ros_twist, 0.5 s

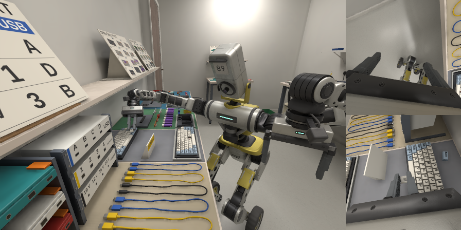R 499 -327 891, 49 53 -69, 74 -67 1, 17. L 400 340 954, 0 0 -100, 19 -98 0, 110. Base. Camera 865 384 1239, -64 -68 -35, -72 69 -4

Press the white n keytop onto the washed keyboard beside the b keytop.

right_twist: {linear: {x: -0.216, y: 0.210, z: -0.011}, angular: {x: -0.01, y: 0.00, z: 1.58}}
right_gripper: {position: 0.013}
left_twist: {linear: {x: 0.000, y: 0.000, z: 0.000}, angular: {x: 0.00, y: 0.00, z: 0.00}}
left_gripper: {position: 0.110}
cmd_vel: {linear: {x: 0.000, y: 0.000}, angular: {z: 0.000}}
